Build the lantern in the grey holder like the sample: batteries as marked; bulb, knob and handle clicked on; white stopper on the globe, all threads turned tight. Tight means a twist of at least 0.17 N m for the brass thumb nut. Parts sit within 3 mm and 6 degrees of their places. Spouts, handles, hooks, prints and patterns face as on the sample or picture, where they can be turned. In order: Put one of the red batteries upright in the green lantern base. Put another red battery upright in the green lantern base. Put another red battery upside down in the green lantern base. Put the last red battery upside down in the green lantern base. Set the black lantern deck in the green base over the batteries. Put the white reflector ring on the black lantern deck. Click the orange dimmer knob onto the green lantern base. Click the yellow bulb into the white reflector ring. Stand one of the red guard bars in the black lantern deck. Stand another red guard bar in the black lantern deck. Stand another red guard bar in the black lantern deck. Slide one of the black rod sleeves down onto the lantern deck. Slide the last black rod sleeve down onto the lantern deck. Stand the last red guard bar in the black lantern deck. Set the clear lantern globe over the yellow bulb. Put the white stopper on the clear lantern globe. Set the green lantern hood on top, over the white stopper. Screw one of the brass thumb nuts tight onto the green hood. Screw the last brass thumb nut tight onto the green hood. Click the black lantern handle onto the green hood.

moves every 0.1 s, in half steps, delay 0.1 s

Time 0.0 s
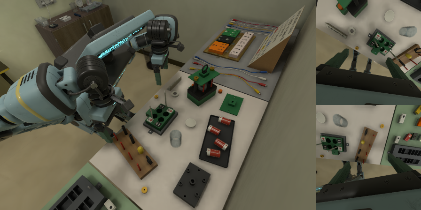C549 R453618327500600500472500404110e382581306 L493630403500600500473500404110e504610470

hold
R500496500 L500496500
R499488501e499488501 L500488500e497488500
R499478501e497476503 L499476501e496476501
R499466501e496464504 L497466500e493466501
R499458499e496458507 L500458500e492460500
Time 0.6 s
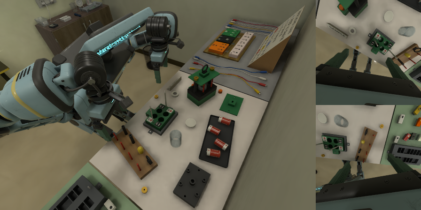C549 R453613327500600500473500404110e381576306 L492625403500600500473500404110e503605471

R500450500e497454508 L500450500e490454499
R500450500499500499500e497456506 L500450500e492454500
R500454500e497456506 L500452500499500499500e492454500
R500460500e496458504 L500460500e493458501
R500460500e499458504 L500462500e493460501
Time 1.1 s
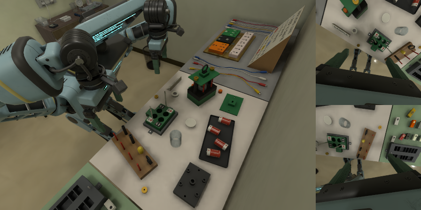C549 R453600327501600500473500404110e381564308 L492612403500600499473500404110e501593471

R500458500e499458504 L500458500e493458499
R500460500e497458506 L500458500e493458499
R500462500e496458504 L500462500e494460500
R500460500e497456503 L499460501e492458500
R500456500e496454504 L497456500501500499500e492456500
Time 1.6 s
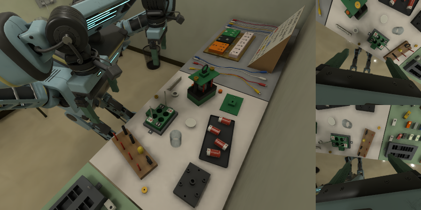C549 R453589327501600500473500404110e380552309 L492601403500600499473499404110e499582471

R500456500e496454504 L499456499e492456500
R499456499e496454504 L500456500e490456501
R500458500e494454506 L500458500e492458503
R499458501e494454506 L500458500e490458501
R499458501e494454506 L500458500e490460501
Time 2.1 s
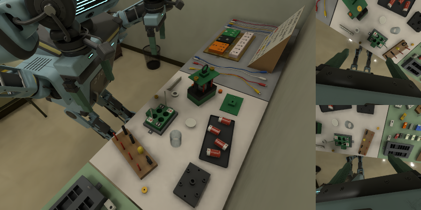C549 R452577327501600500473500404110e379540311 L492589403501600500473500404110e496570471

R500460500e494454506 L500460500e489462503
R501464499e496454504 L500464500e489464503
R501466499e496452504 L500466500e487464504
R503472500e496452504 L503472500e486466506
R503484500e500462503 L504486499499500501500e489476506
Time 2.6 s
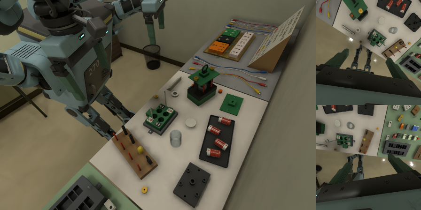C549 R452567327501600500472500404110e379527312 L492579403501600500473500404110e493559471

R504498499501500501500 L504498499500500503500
R504504499 L504504499
L501502499
hold
hold
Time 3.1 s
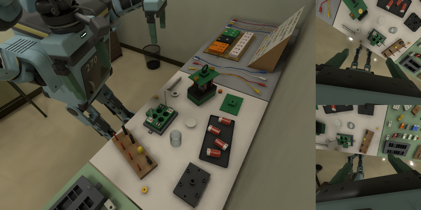C549 R453567327500600500472500404110e379525312 L493580402500600500473500404110e492559471

hold
R499500499
R496500493500502500500
R490500487500504500500
R483502477501508499500
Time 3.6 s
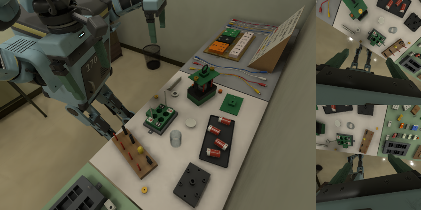C549 R452567326500600500471500404110e378525312 L493579402500600500473500404110e492558471

R477506469500512497500
R472508463500514497500e465514487
R467512459503516497500e460518486
R463516455503518497500e456528482
R459526453504518499500e456538479
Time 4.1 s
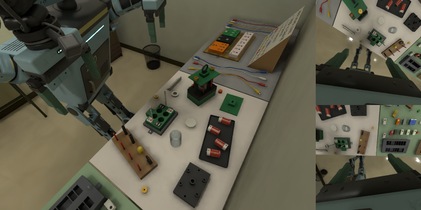C549 R445571316503600502458503409110e368531307 L493579403500600500473500404110e492558472

R457530455504518499500e453544476
R457538458507518499500e455550475
R459544462508518500500e456556473
R462554468508516500500e462564473
R467558476508514500500e467568473
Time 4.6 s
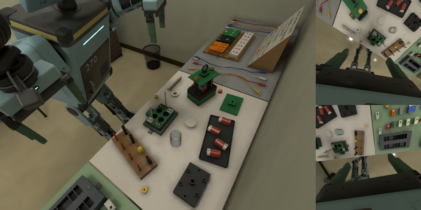C549 R434582305505600509444510417110e357546300 L493579402500600500473500404110e492558472

R474566486510510501500e477574472
R484566496511508503500e489576472
R493570504511504503500e498578473
R501568516510500501500e507576476
R511564525507496501500e518576476
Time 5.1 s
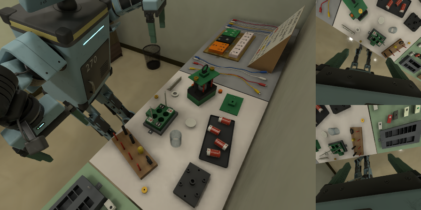C549 R431600305504598518440517422110e354567293 L493579402500600500473500404110e492558472

R519560532506494503500e531570477
R526556540503490503500e541566479
R528548545501488501500e549558481
R531540548499486501500e555554484
R533534549497484500500e558540487
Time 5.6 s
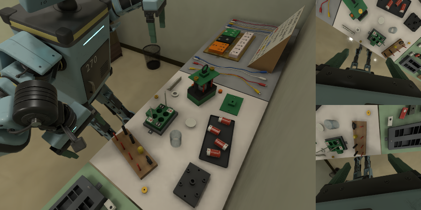C549 R437615316500598521447518417110e365584288 L493580403500600500473500404110e492558471

R533526549494484500500e559528491
R533522552492484500500e564526493
R530516549490484499500e562516497
R526512542490484499500e557508500
R521508538490484499500e552502501
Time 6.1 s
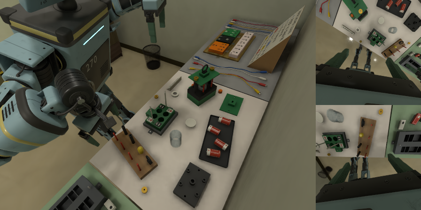C549 R446620328498599512461511409110e382589286 L493579403500600500473500404110e492558472

R520506534489486497500e547498501
R517504528489488497500e542496503
R514502525490490499500e537494503
R511500520492492497500e530492504
R509500514494494497500e524496504
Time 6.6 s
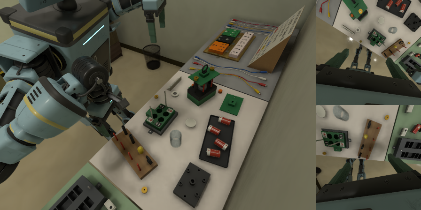C549 R450621336499600502471502404110e393588287 L493579403500600500473500404110e492558472

R504500510496496499500e516498501
R503500506e506494500
Re500494500
hold
hold
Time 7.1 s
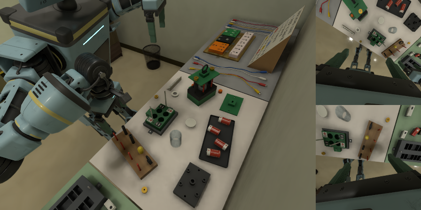C549 R451621337500600500472500404110e395587288 L493579403500600500473500404110e492558472

hold
B501500499
B507503493
B518508482
B531513468
B543516456
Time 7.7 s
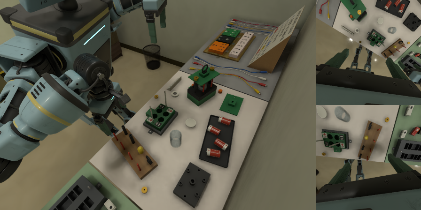C549 R451621336501600500469500405110e395587288 L496579399500600500470500405110e501558467

B552519448
B557521443
B558522442
B556521443
B550519448
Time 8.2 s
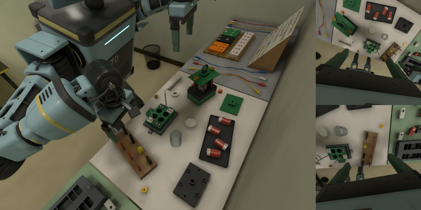C549 R462621326500600500451500413110e396587291 L519579379500600500451500413110e538558444

B542516457
B532512468
B519507480
hold
hold
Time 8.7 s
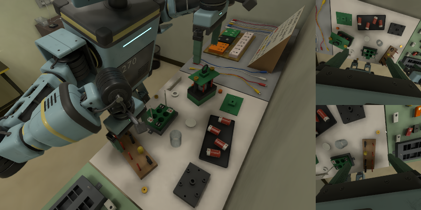C549 R468621318500600500440500420110e397587292 L531580364499600500440500420110e554558429

hold
hold
hold
hold
hold
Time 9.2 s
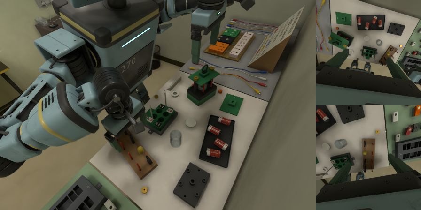C549 R467621318500600500440500420110e397587292 L530579365500600500441500420110e553558429

hold
R521512513499500499496 L511508520e516492530
R547524527496498496489 L527520541e528482556
R571536542496498493500 L544528566e540480588
R584542549493498490492 L550532583e539474606
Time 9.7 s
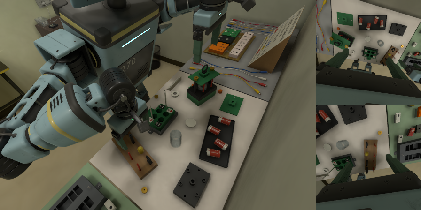C549 R473624322502600498441500419099e407590291 L533582370500600500441500420110e558555440

R591548553493498490500 L553538589e534478616
R591546553493496490493 L553536589e530498606
R591550553493496490500 L553540589
R592546552494498489493 L553538586
R591544553494498489500 L554536587
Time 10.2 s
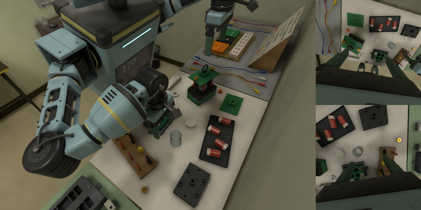C549 R497637336511599492443500418078e434598294 L547592394500600500441500420110e567558469

R589548555493498490493e588522536 L553538589e510532598
R591548553491496489500 L553538589e502530598
R592546552493496487492 L554536587
R589550552494498489500 L554540587
R589550552494498489493 L553538586
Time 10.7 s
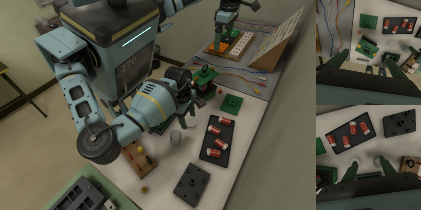C549 R522649351521597486445500417062e457605306 L561603418500600500441499420110e567567495

R592546552494496489500 L551536587
R592546552493496490493 L553538589
R589546552493498490500 L554538587
R589550552494498489493e558516572 L553538586
R588552548494496489500 L553536586
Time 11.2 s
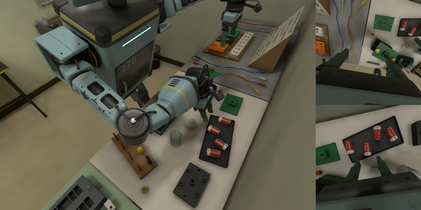C549 R546662365530594481447500415042e475611325 L575613442500600500440499420110e560577517

R581554544494496489500 L550536583
R554556531496498493500 L541528566
R526552514 L528520548
R508532500 L516510524
R501510496500500497500 L504504507
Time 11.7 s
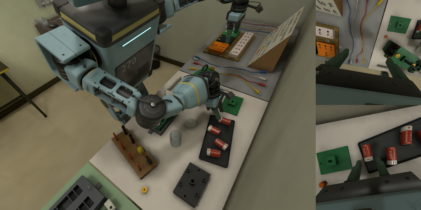C549 R561676374535591478448500414041e481617338 L586621460500600500441499420110e553581528

hold
hold
R503512500
R504524499497500500500
R504528499
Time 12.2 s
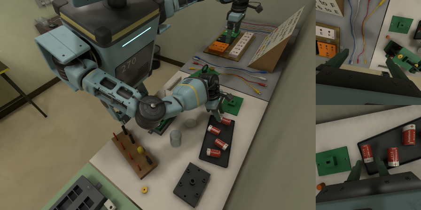C549 R562678374537590478448500414041e481618339 L586621460500600500441500420110e553581528

R501524499
R499516499
hold
R500500500
R500500500500500500460
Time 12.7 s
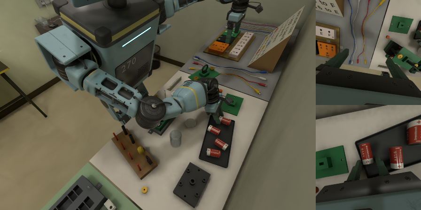C549 R562682373537590477448499414041e481620340 L586621460500600500441500420110e553581528

hold
R500500500
hold
hold
R500500500
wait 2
R500478500e504484490
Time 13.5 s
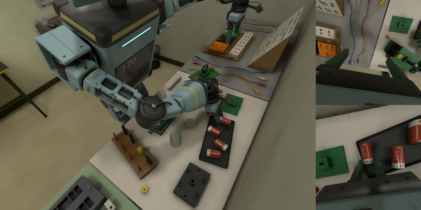C549 R562682373537590477448499414029e481620340 L586621460500600500441500420110e553581528

R497456500503500503500e506474483
R480450500507498510500e498474476
R456458504511498520500e491482472
R441472506516498527500e487490470
R431486507519496532500e484498473
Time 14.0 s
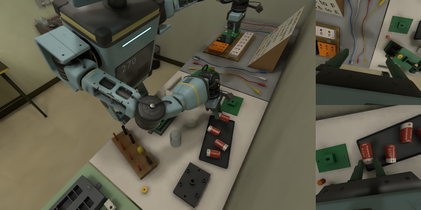C549 R556672374528595483450500414029e480615334 L586621460500600500441500420110e553581528

R428488507520496534500e483500475
R426490509520498534500
R425492507519498535500
R425490507519496535500
R425488507520496534500
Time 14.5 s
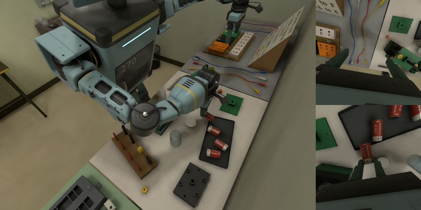C549 R536669376497600501452500412029e475616328 L586621460500600500441500420110e553581528

R425488507519498535500
R425488507519498535500
R426486506519496535500e487498482
R428484507519496535500e490482476
R428484507519498535500e491478477
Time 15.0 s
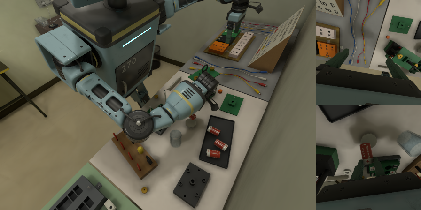C549 R516666378466593517455500411029e471617323 L586621460500600500441500420110e553581528

R426484506519498535500e489486480
R426482506519496535500e489484480
R428482507517496537500e491482480
R429482506517498537500e489492483
R428482505517498537500e484502484
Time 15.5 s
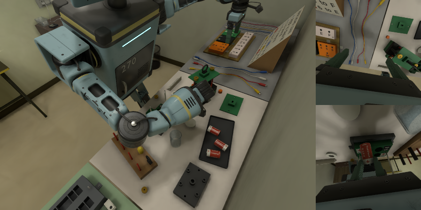C549 R497661379438573529458500409029e468613317 L586621460500600500441500420110e553582528

R429482503516496535500e486500486
R434488504514496534500e484506490
R441496503514498531500e480520494
R458514503510498521500
R477528500506498511500
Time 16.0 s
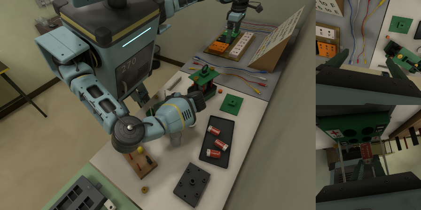C549 R479659380419546536460500409029e463617315 L586621460500600500441500420110e553581528

R492522500
hold
R501500501
hold
hold
R500508500
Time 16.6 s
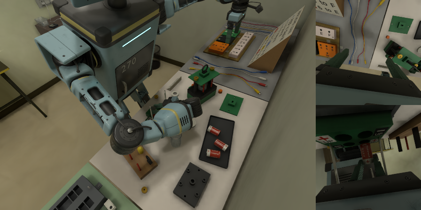C549 R478662380417543536460500408029e463618316 L586621460500600500441500420110e553581528

R501516501
R501520501
R500522500499498499500
R500530500
R500538500
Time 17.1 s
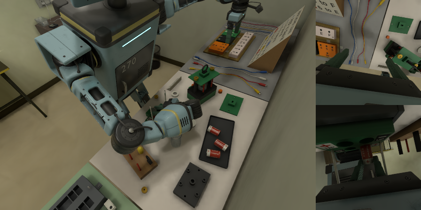C549 R478666380417544535461500408029e463621318 L586621460500600500441500420110e553581528

R500536500
R499530501
R497524503
R496522501
hold
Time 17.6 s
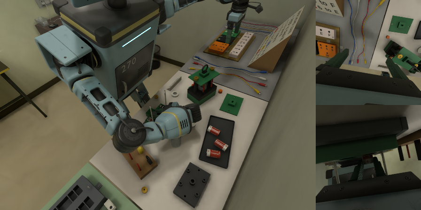C549 R478673380417544535461500408029e463624320 L586621460500600500441500420110e553581528

hold
hold
R499506501
R500502500499502499510
R500500500499502499508
hold
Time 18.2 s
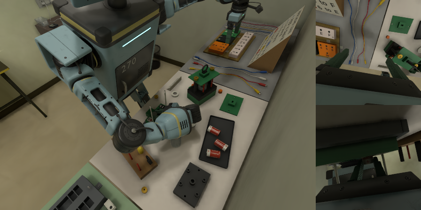C549 R478673380417543536460500408039e463624320 L586621460500600500441500420110e553581528

hold
hold
hold
R500478500
R503458500
R511452497497498494500e508468486
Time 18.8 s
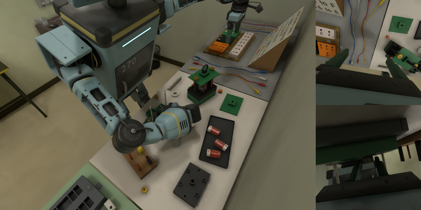C549 R478670380418544536460500408037e463622318 L586621460500600500441500420110e553581528

R521460493496498487500e513464487
R541476487493498479500e517464494
R557494483489498472500e521466501
R564506481486496469500
R565510480486496466500
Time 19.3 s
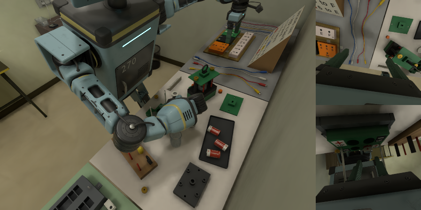C549 R488664377426560530462500407037e468613317 L586621460500600500441500420110e553581528

R566510479487496465500
R566508476487496465500
R562510474486496466500
R559508472486496466500
R558508467487496465500
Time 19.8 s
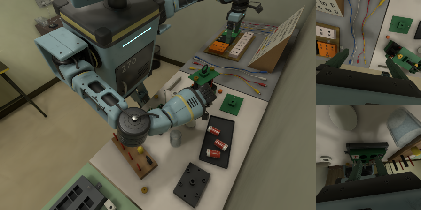C549 R505666371448583518466500406037e471606317 L586621460500600500441500420110e553581528

R555506464487496465500e497474489
R552508462489496466500e493476484
R549506459489496466500e487480482
R545506455487496465500
R545504452489496463500
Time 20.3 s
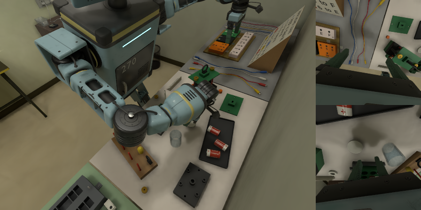C549 R519668361477597507470500405037e468601313 L586621460500600500441500420110e553581528

R541506448490496465500
R538502445490496465503
R535502442490496465500
R534502440490498465500
R531502440490498465500e460494472
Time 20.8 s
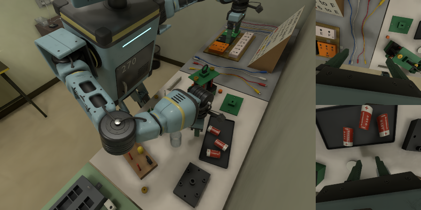C549 R530669346510599497473500404040e459600306 L586621460500600500441500420110e553581528

R529502439489496466500
R529506442489496466500
R524516448491498469500
R515528465496498479500
R508536483499498490500
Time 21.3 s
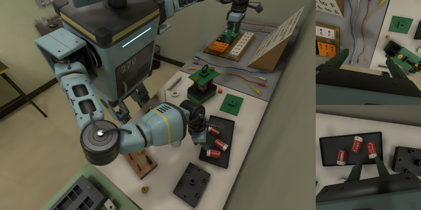C549 R537671331539591490476499403040e450603301 L586621460500600500441500420110e553582528

R504524496
R501508499499500499500
hold
hold
R499514499
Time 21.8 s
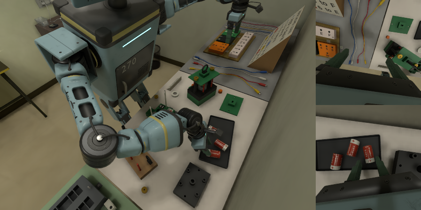C549 R538675330542590489476499403040e450605301 L586621460500600500441500420110e553581528

R499528496
R499536496
R501530499
R499520501
Re504496501
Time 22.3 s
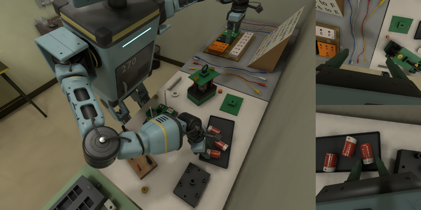C549 R538682330542590489476500403040e450609303 L586621460500600500441500420110e553582528

hold
R501498499500500500460
hold
hold
hold
